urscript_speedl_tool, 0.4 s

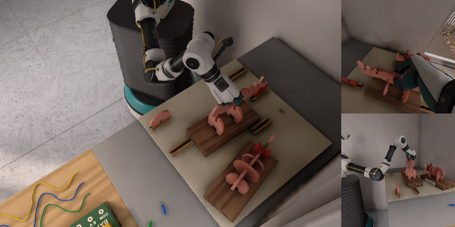R 199 786 541, 37 90 23, 53 -1 -85, 5, tips 15 35 124, 24 55 125, 6 56 125, -9 40 59, -19 36 59. Base. Camera 1008, -3 85 52, 100 3 0

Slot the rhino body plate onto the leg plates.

speedl(in_tool([-0.026, 0.001, 0.049, -0.04, 0.01, 0.01]), a=5)
rq_move(255)
set_thumb([0.000, 0.000, 0.000])
set_index([0.000, 0.000, 0.000])
set_middle([0.000, 0.000, 0.000])
set_ring([0.000, 0.000, 0.000])
set_little([0.000, 0.000, 0.000])
set_base([0.000, 0.000, 0.000])
